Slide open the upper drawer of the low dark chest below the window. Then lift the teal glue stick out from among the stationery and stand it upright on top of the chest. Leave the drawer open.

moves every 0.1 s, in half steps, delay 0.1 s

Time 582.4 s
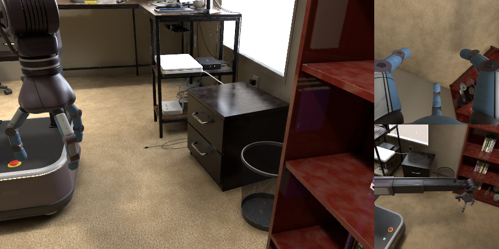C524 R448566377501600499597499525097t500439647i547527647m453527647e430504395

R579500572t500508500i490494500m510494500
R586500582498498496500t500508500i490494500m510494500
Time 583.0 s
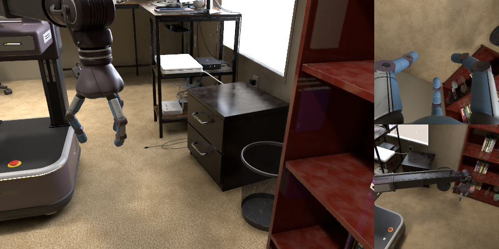C524 R469566397504600498596497527068t500455647i535520647m465520647e446504413

R599500623499496494500t500506499i489494497m511494497
R595498628499496494500t500502500i499500500m501500500
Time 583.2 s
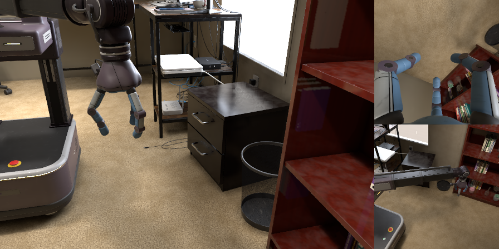C524 R474566404505600497596496528064t500457647i533519647m467519647e452504422

R593498631499496494500t500503499i497499499m503499499
R589500633499498494500t500503500i504503501m496503501
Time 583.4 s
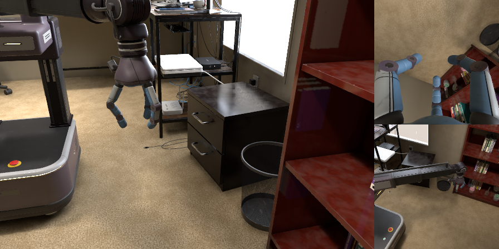C524 R482566414506600497596495529060t500458646i531518646m469518646e458504430

R585500635499498494500
R581500637502496494500
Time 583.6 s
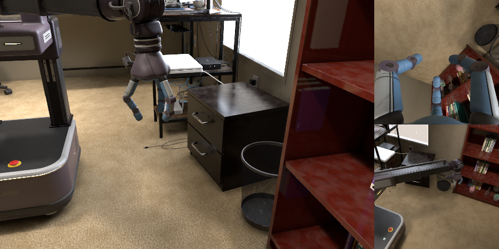C524 R490566427508600496595493529061t500461646i533519646m467519646e463504440

R577498639502496494500
R572498643502496494500i501500500m499500500
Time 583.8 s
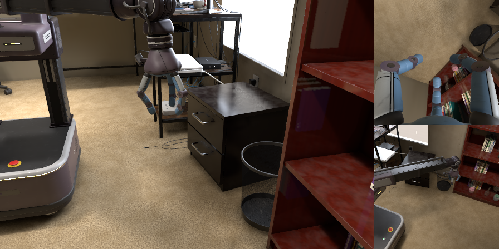C524 R495566434509600497595492530061t500461646i533520646m467520646e467504448

R568498645502496494500
R564498647502496494500
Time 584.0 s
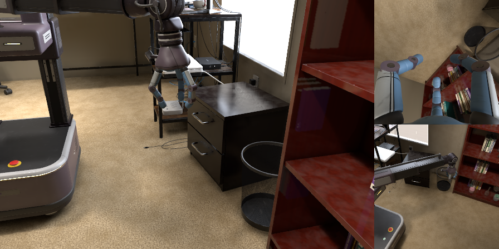C524 R500566445511599497595491531062t500461646i534520646m466520646e471504458

R560498649502496494500
R554498650502496494500
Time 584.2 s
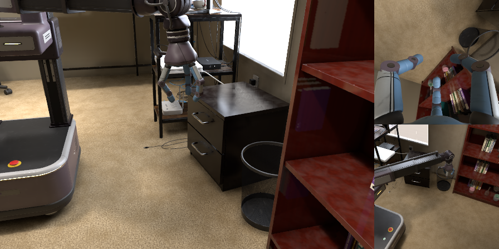C524 R507565459513599498594489532062t500461646i534519646m466519646e475504468

R550498652502498494500
R545498653504498495500
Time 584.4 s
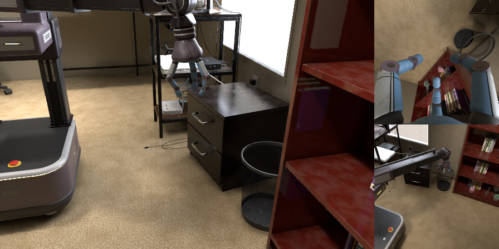C524 R511565471514599498594487533062t500461646i534519646m466519646e478504477

R542498654504496495500
R538498656504496495500
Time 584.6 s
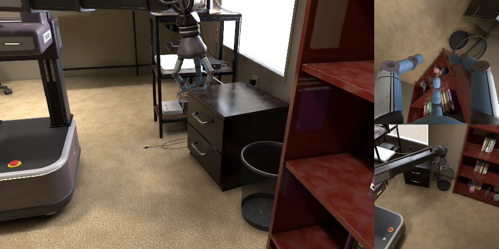C524 R513565480515599499593486533062t500461646i534519646m466519646e480504487

R533498657505496494500
R529498659505496494500
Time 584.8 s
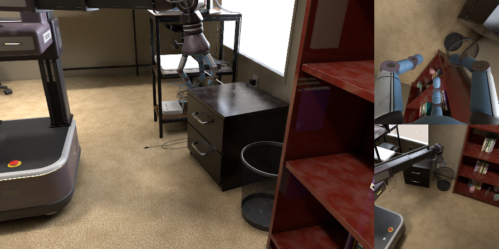C524 R517565494517599500593484534062t500461646i534519646m466519646e482504497

R524498658
R519498659504496495500
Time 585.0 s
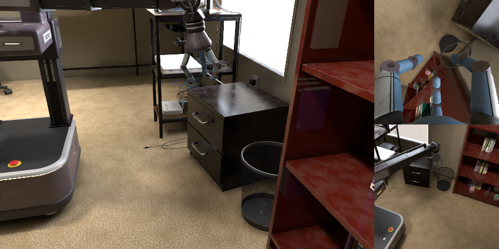C524 R518565503518598501592483535062t500461646i534519646m466519646e483504507

R516498659504496495500
R510498660506496495500
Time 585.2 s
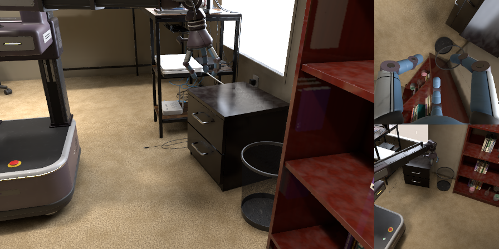C524 R520565516519598501592482536062t500461646i534519646m466519646e484504517

R506498660506496495500
R501498656
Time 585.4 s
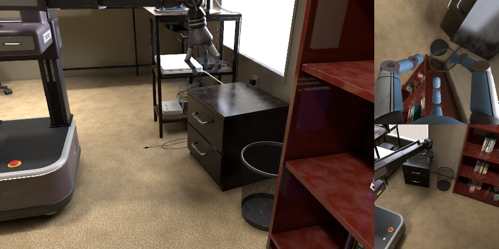C524 R521565528520598503591480536062t500461646i534519646m466519646e484504527

R496498650505496496500
R491498642505496496500
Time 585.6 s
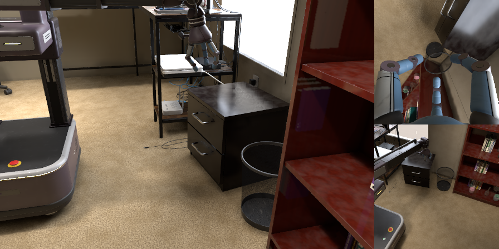C524 R521564542521598505590479537062t500461646i534519646m466519646e483504537

R488498632505496496500
R488498622505498496500
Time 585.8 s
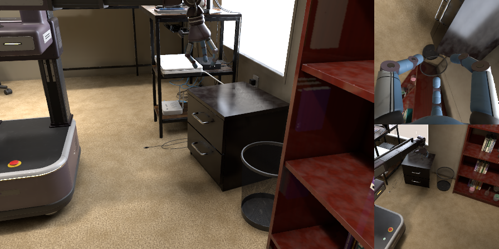C524 R520564553522597506590477538062t500461646i534519646m466519646e482504545

R486498611505498496500
R486498598
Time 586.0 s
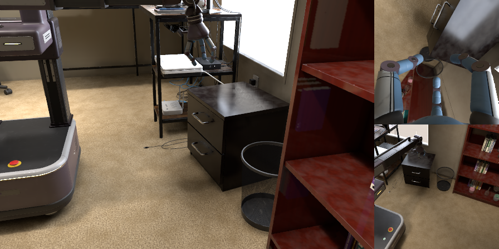C524 R520564559523597507590476538062t500461646i534519646m466519646e481504552

R486498588504498498500
R485498578504498498500
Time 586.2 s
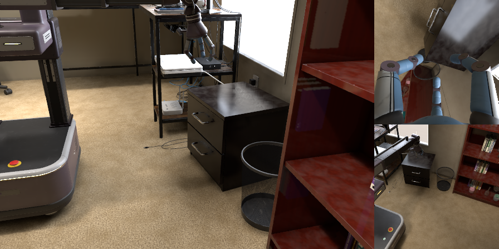C524 R519564566523597508589476538062t500461646i534519646m466519646e480504558

R488498568
R489500556503498500500
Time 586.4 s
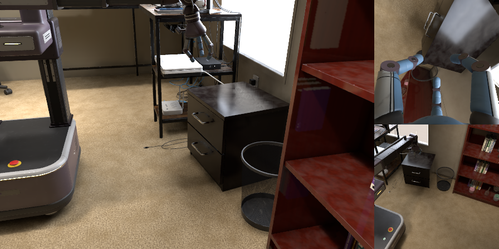C524 R518564572524597509589475538062t500461646i534519646m466519646e478504562

R492500546503498500500
R493500534
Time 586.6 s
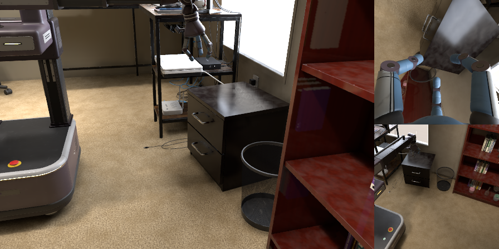C524 R517564577524597510589474538062t500461646i534519646m466519646e478504566

hold
hold
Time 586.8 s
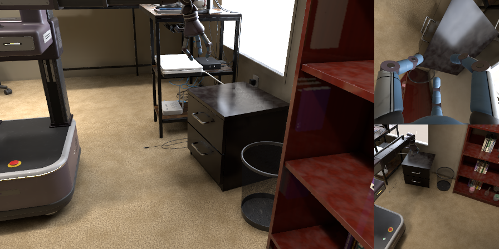C524 R517564578524597510589474538062t500461646i534519646m466519646e477504567

hold
hold
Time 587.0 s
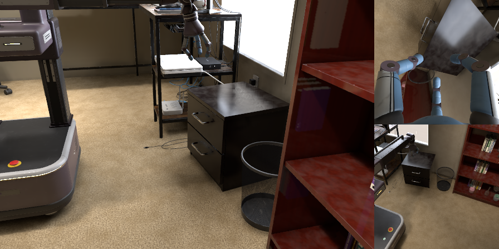C524 R517564578524597510589474538062t500461646i534519646m466519646e477504567

R494498501
R490498503502498501500
hold
R493500503
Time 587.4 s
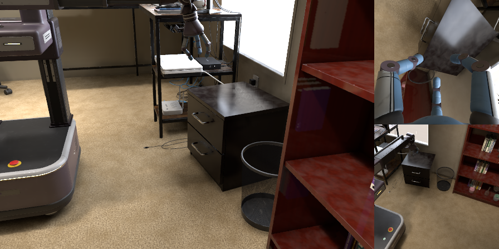C524 R516564579524597510589474539062t500461646i534519646m466519646e477504567

hold
hold
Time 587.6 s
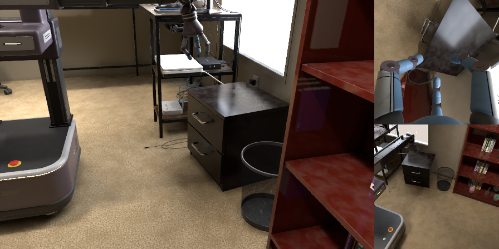C524 R515564579523597511588474539062t500461646i534519646m466519646e476504567

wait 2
R500504500
R500512500e498512499
R500522500e498522499
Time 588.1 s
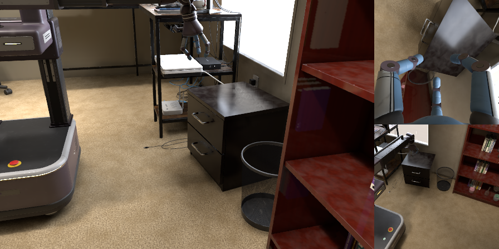C524 R515564579523597511588474539062t500461646i534519646m466519646e476505567

R500532500e498534499
R498544499e498544499
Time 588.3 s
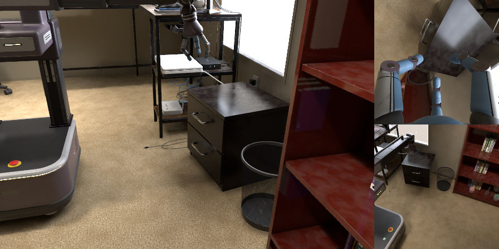C524 R515566579523597511588474539062t500461646i534519646m466519646e476507567

R498554499e500552500
R500564500e502560501
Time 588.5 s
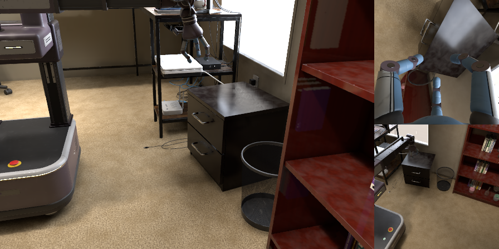C524 R515569579523597511588474539062t500461646i534519646m466519646e476510567

R500572500e503562502
R500576500e505564504
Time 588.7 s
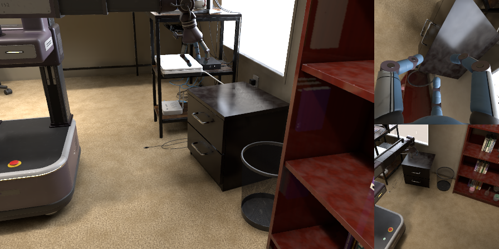C524 R515575579523597511589475539062t500461646i534519646m466519646e476515567

R500576500e503564502
R500576500e503564502
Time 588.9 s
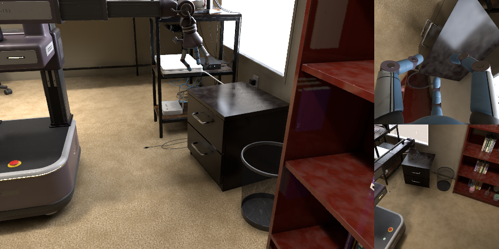C524 R515579579523597511589475539062t500461646i534519646m466519646e477520568

R500576500e502564501
R500574500e500564500
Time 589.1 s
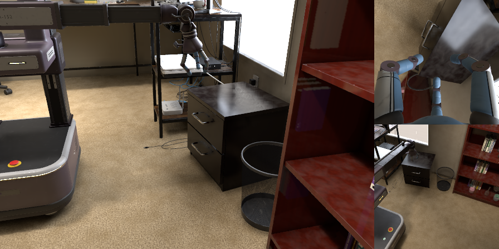C524 R515584579522597510589475539062t500461646i534519646m466519646e477525568

R500578500e502564501
R500576500e502564501
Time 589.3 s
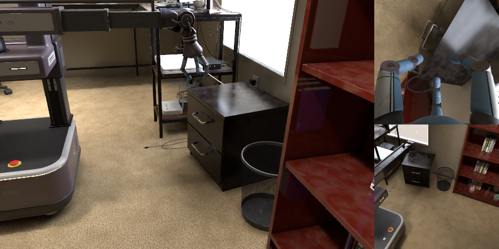C524 R515590579522597510589475539062t500461646i534519646m466519646e477530568

R500578500e502564501
R500574500e500564500
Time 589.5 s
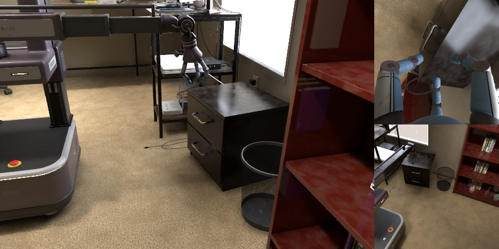C524 R515594579522597510589476539062t500461646i534519646m466519646e477535568

R500574500e500564500
R500574500e498564499
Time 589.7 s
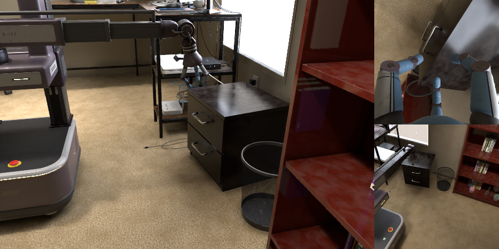C524 R515599579522597510589476539062t500461646i534519646m466519646e477540568

R500574500e500564500
R500574500e500564500
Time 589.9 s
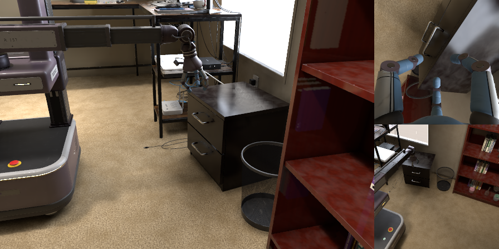C524 R515604579522597510589475539062t500461646i534519646m466519646e477545568

R500574500e500564500
R500576500e502564501
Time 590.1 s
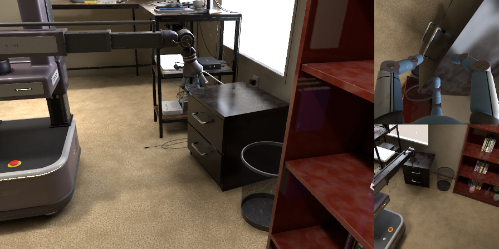C524 R515609579522597511589475539062t500461646i534519646m466519646e477550568

R500576500e500564500
R500576500e502564501
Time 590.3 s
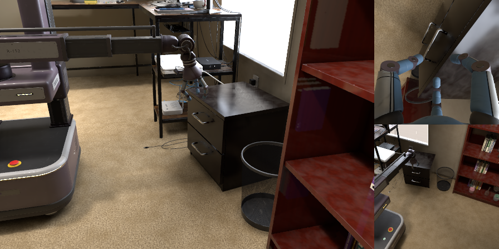C524 R515615579522597510589475539062t500461646i534519646m466519646e477555568

R500574500e500564500
R498576499e500564500
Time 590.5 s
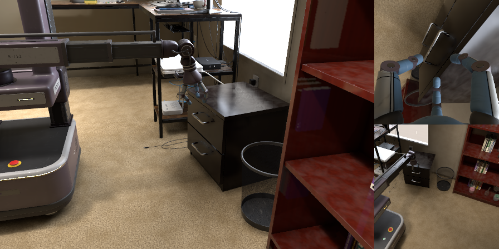C524 R515619579522597510589475539062t500461646i534519646m466519646e477560568

R498574499e500564500
R500574500e500564500
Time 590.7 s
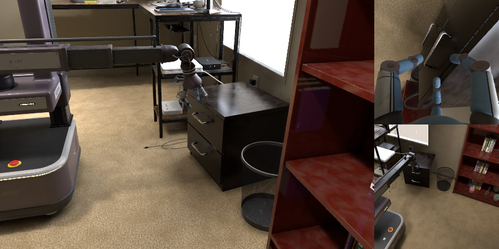C524 R515624579522597510589475539062t500461646i534519646m466519646e477565568

R501574498e500564500
R501574498e500564500
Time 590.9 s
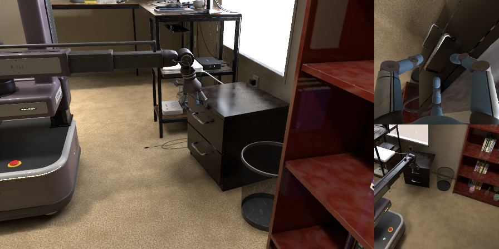C524 R515629579522597510589475539062t500461646i534519646m466519646e477570568

R500570500e498564499
R500564500e494564498
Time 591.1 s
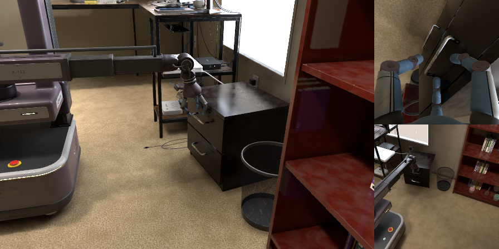C524 R515634579522597510589475539062t500461646i534519646m466519646e477575567

R500552500e494554498
R500540500e496540499
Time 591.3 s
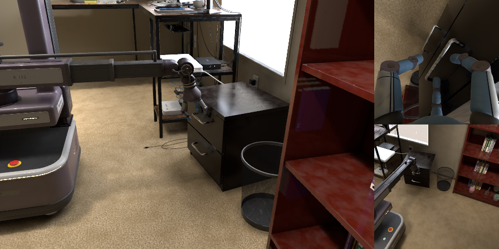C524 R515639579523597511589475539062t500461646i534519646m466519646e476580567

R500524500e497524500
hold
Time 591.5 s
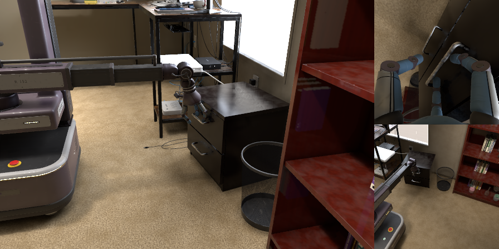C524 R515642579523597511588474539062t500461646i534519646m466519646e476583567

hold
hold
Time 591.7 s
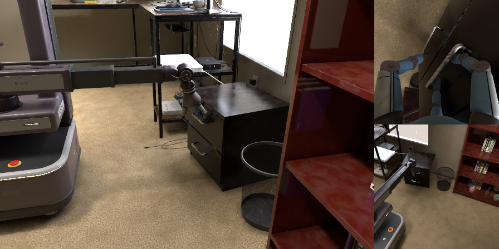C524 R515643579523597511588474539062t500461646i534519646m466519646e476583567

hold
R492500497
R483500493498502499500
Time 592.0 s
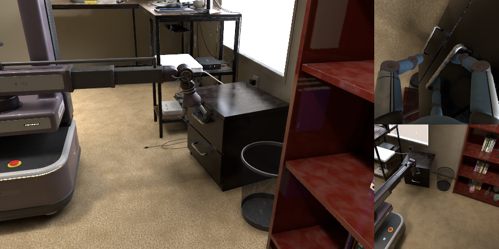C524 R515643579523597511588474539062t500461646i534519646m466519646e476583567

R471498486
R461498482
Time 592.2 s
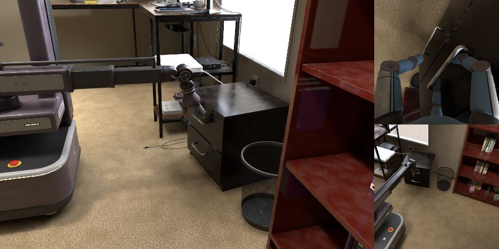C524 R514643578524597510589474539063t500461646i534521647m466522647e474583567

R447500474
R433500469m501495500
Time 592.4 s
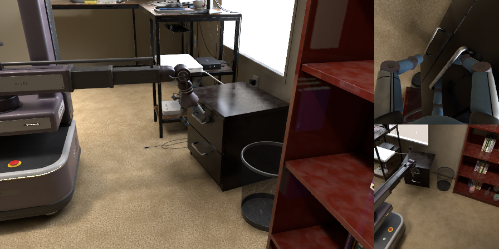C524 R511643577524596510588474538069t500461646i534528647m465529647e472583566

R416500462i499491499m502489499
R404498455500500500500i499487499m502486499
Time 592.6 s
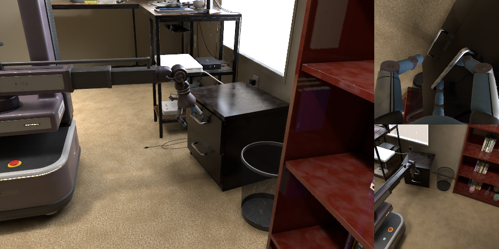C524 R506643575524597510589474538068t500461646i534526647m466527647e467583564

R400498455i498491499m502488498
R400498455i499492500m502490499
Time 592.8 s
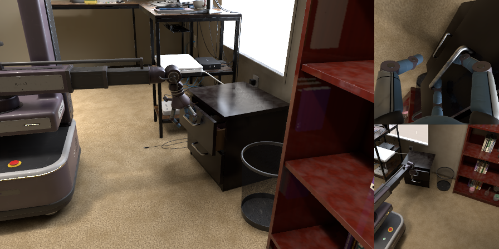C524 R497643571524596510588474538063t500461646i534520646m467521646e460583561

R398500453m501492499
R398500453i498495499m501493499
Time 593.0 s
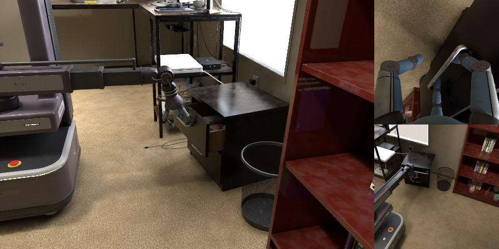C524 R492643569524596510588473538061t500461646i534518647m467519646e452583558

R396500452i498496499
R396500452i498497499
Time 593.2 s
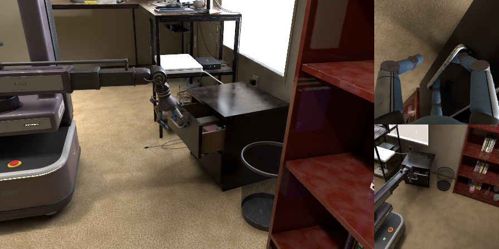C524 R482643564525596511588473538060t500461646i534517646m467518646e445583555

R398500453i499498500
R401500456m501496500
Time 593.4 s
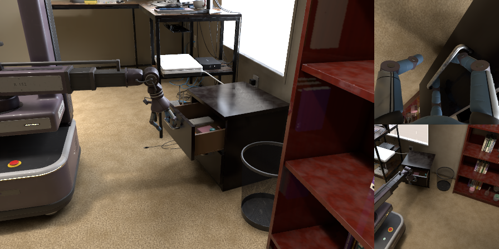C524 R477643562525596511588473538060t500461646i534517646m467518646e437583552

R409500459i499499500
R416500462i499499500m501497500
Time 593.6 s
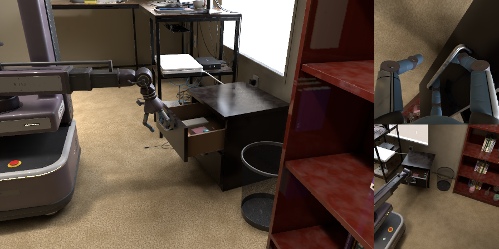C524 R468643558525596511588473538061t500461646i534517647m466518647e430583549

R427500467i499500500
R438500473
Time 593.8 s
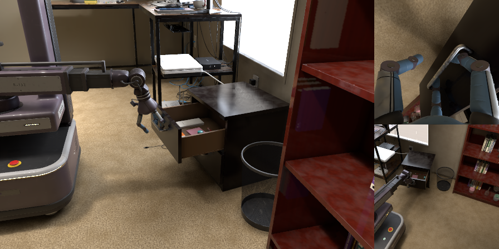C524 R463643556525596511588473539061t500461646i534518647m466518647e424583547

R449500478m501497500
R461500482i499500499
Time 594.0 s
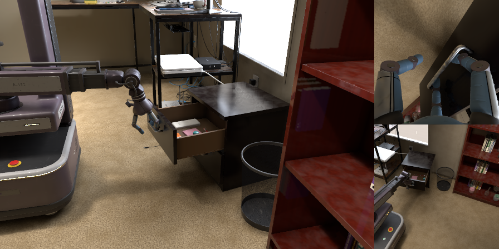C524 R459643554525596511588473539061t500461646i533519647m466519647e420583546

R478500489m501497499
R492500497m501497499
